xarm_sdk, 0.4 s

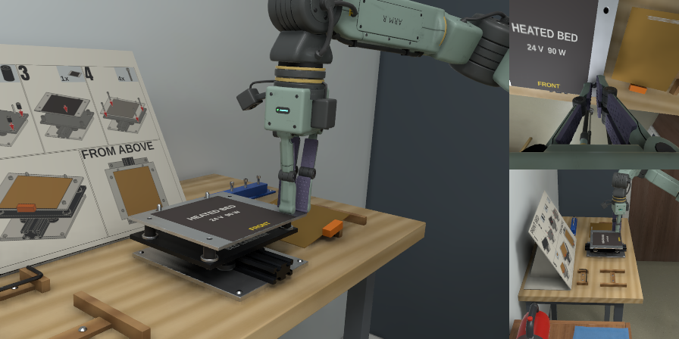R 451 425 82, 1 0 -100, 73 -68 0, 7. Base. Camera -159 628 259, 95 -24 -21, -23 -97 5
arm.set_servo_cartesian([450.8, 425.5, 81.7, 179.8, -0.5, 47.1])
arm.set_gripper_position(51)
base.move(0.0, 0.0, 0.0)

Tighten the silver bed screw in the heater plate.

arm.set_servo_cartesian([448.7, 429.4, 81.6, 180.0, -0.2, -7.2])
arm.set_gripper_position(0)
